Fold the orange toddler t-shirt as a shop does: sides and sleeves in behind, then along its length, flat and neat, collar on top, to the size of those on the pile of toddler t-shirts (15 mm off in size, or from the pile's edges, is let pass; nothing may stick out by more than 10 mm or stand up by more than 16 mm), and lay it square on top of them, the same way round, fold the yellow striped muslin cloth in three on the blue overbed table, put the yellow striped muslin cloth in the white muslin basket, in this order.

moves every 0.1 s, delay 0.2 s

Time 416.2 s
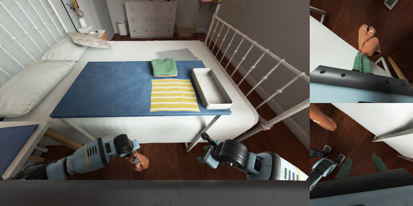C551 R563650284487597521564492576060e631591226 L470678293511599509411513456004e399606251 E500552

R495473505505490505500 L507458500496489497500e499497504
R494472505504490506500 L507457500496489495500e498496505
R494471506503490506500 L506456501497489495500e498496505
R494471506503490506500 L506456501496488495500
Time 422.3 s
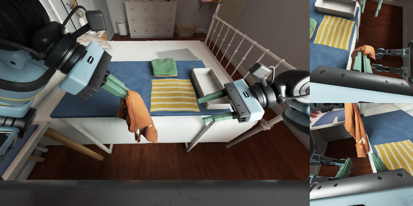C551 R538570299415553504500492600060e633576248 L485554299556582507501508400003e398561287 E500552

R508498501500500499500 L506503500498499516500e512463512
R509498502500500498500 L507504500498500517500e514460511
R508498502 L507504500498500518500e518458510
R508498501500500499500 L506503500498499518500e519460508
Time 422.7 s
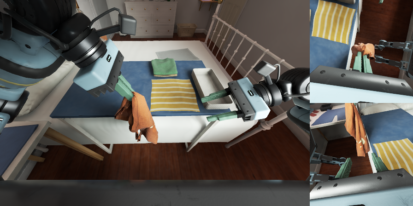C551 R541570299416555504499492600060e635575247 L487556299535594504500505400003e403545292 E500552

R508499501500500499500 L506503500498499517500e521464506
R507498502500500499500 L506503499498499515500e522470505
R506498502500500499500 L506503499499499513500e522474503
R505499501500500499500 L504503500499499511500e518477501
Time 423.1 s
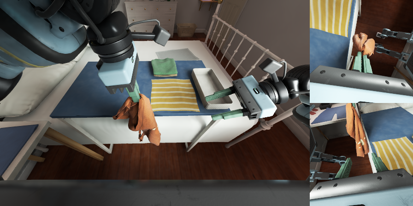C551 R545569300417556504499492600060e636573246 L490558299510600501500501400003e412530295 E500552

R504499500 L503501500499500509500e515481500
hold
L501500500500500501500
hold
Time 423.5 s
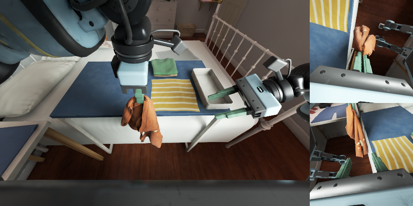C551 R546568300418557504499492600060e636572246 L491558298496600500500500400003e418522295 E500552

R500500500 L500500500
hold
hold
hold
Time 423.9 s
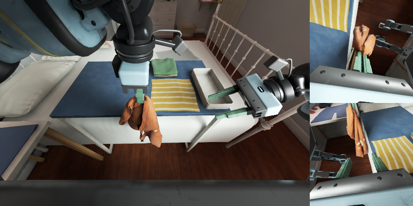C551 R546568300418557504499492600060e636572246 L491558298497600500501500400003e418522295 E500552

hold
B500503500
B500507500
B501512500
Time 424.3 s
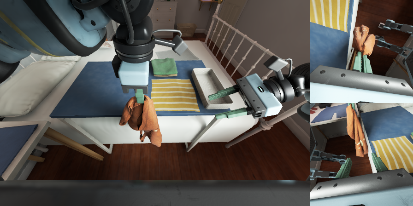C551 R546568300418557504499492600060e636572246 L491558298497600500501500400003e418522295 E500552

B501517500
B501522500
B501526500
B502529500
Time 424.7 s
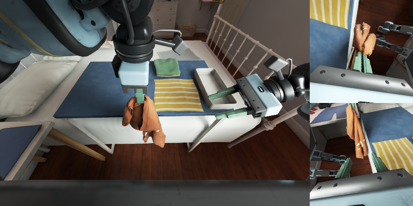C551 R546568300418557504499492600060e636572246 L491558298496600500501500400003e418522295 E500552

B502532500
B502534500
B502536499
B502536499
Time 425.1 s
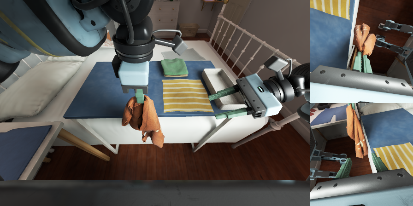C551 R546568300418557504499492600060e636572246 L491558298497600500501500400003e418522295 E500552

B502537500
B502536500
B502535500
B502533500
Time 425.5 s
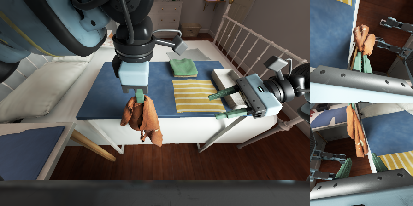C551 R546568300418557504499492600060e637572246 L491558298497600500501500400003e418522295 E500552

B501531500
B501528500
B501524500
B501519500
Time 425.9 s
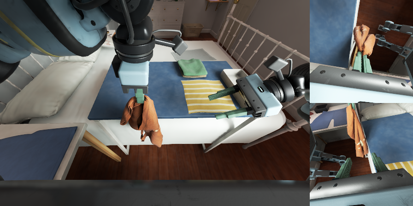C551 R546568300418557504499492600060e637572246 L491558298497600500501500400003e418522295 E500552

B501514500
B501510500
B501505500
hold
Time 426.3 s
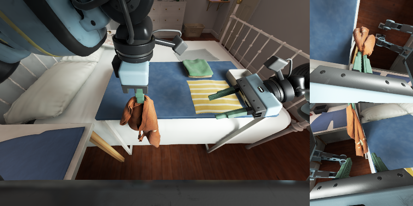C551 R546568300418557504499492600060e637572246 L491558298497600500501500400003e418522295 E500552

hold
hold
hold
hold
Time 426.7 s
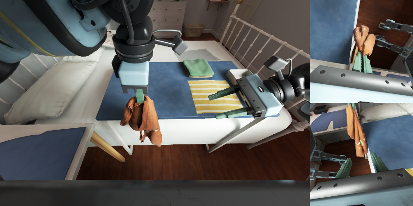C551 R546568300418557504499492600060e636572246 L491558298497600500501500400003e418522295 E500552

hold
hold
hold
hold
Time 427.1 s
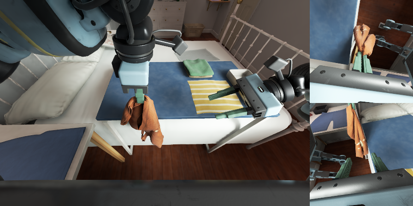C551 R546568300418557504499492600060e636572246 L491558298497600500501500400003e418522295 E500552

hold
hold
hold
hold
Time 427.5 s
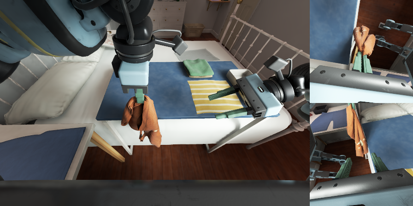C551 R546568300418557504499492600060e636572246 L491558298497600500501500400003e418522295 E500552

hold
hold
hold
hold
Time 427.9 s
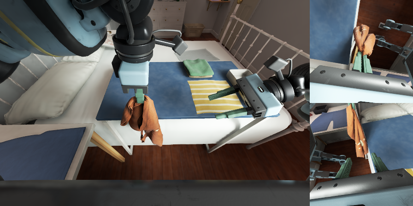C551 R546568300418557504499492600060e636572246 L491558298497600500501500400003e418522295 E500552

hold
hold
hold
hold
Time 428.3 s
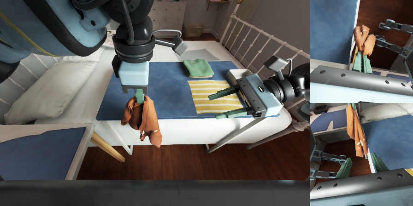C551 R546568300418557504499492600060e636572246 L491558298497600500501500400003e418522295 E500552

hold
hold
hold
hold
hold
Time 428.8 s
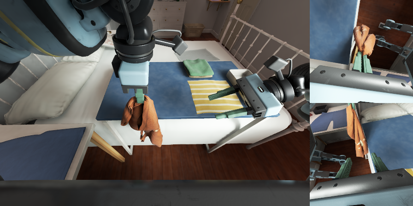C551 R546568300418557504499492600060e636572246 L491558298497600500501500400003e418522295 E500552

hold
R500498500 L500496501500497500500
R499496501500500501500 L500491502500493500500e497487496
R499494501 L499488503500491500500e497478493
R499494501500500501500 L499486504500489499500e496475491
R499493502500500502500 L499484504500487499500e497477491
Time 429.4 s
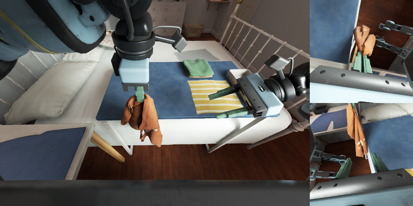C551 R546567300417556504499492600060e636572246 L491556299497600500507500400003e418517294 E500552

R499492502 L499482505500486500500e499480492
R499490502500500502500 L499480505501485500500
R499490503500500502500 L499479505501483499500
R499490503500499502500 L499478505500482499500
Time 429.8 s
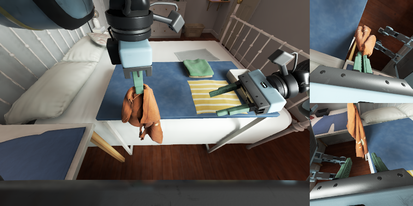C551 R546564301416555504499492600060e636572248 L491549301497600499527500404003e417508290 E500552

R499490502500499502500 L498477506500482500500
R498490502500500502500 L498477506500482500500
R498489502500500502500 L499477506501482499500
R499489503500500502500 L499478506501482499504
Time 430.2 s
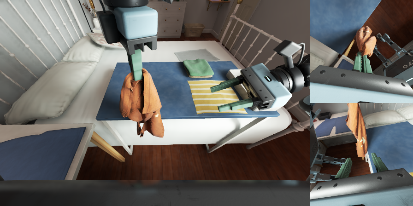C551 R545560302415552503499492600060e634572251 L490539304498600499552500414003e418503288 E500552

R499490503500500502500 L499479506500483500500
R499491502500500502500 L499480506500484500500
R499492502500500502500 L499482505500485500500
R499492502500500502500 L499484504500487500500
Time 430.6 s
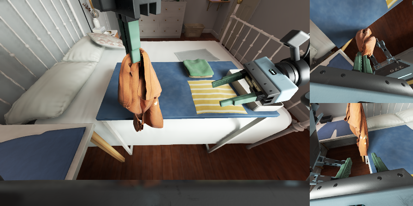C551 R545555303413549503499492600060e633571253 L490530307499600499572500431003e420498285 E500552

R499493501 L499485504501489500500
R499494501500500501500 L499488504501490500500
R499495501 L499491502500492499500
L500494501
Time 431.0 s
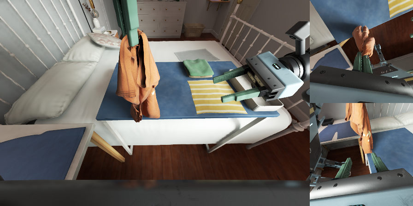C551 R544552304412548503499492600060e633571255 L489523308499600500584501446003e421494283 E500552

L500498501500499500500
hold
hold
hold
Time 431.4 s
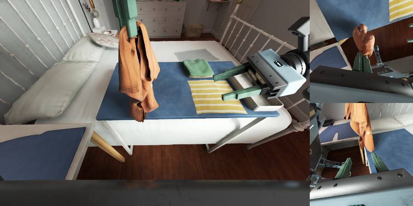C551 R544551304412547503499492600060e633571255 L489521309500600500587500451003e422493283 E500552

hold
hold
B502500500
B511500500
